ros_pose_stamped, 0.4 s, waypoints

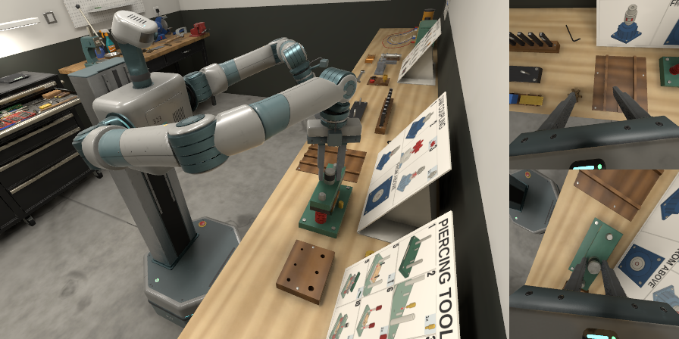R 690 -7 131, 0 0 -100, 94 34 0, 36. L 584 337 128, 43 8 -90, 19 -98 0, 91. Base. Camera 815 -636 629, -41 70 -59, 89 44 -10
right_pose: {position: {x: 0.6904, y: -0.0071, z: 0.1310}, orientation: {x: 0.576, y: 0.818, z: -0.001, w: 0.003}}
right_gripper: {position: 0.0360}
left_pose: {position: {x: 0.5841, y: 0.3365, z: 0.1282}, orientation: {x: -0.970, y: -0.092, z: -0.222, w: 0.019}}
left_gripper: {position: 0.0909}
base: {forward: 0.0000, left: 0.0000, turn_left: 0.000}

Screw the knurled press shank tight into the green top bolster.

right_pose: {position: {x: 0.6904, y: -0.0067, z: 0.1310}, orientation: {x: 0.056, y: 0.998, z: -0.003, w: 0.003}}
left_pose: {position: {x: 0.5842, y: 0.3365, z: 0.1281}, orientation: {x: -0.970, y: -0.092, z: -0.222, w: 0.020}}
base: {forward: -0.0001, left: 0.0001, turn_left: 0.000}
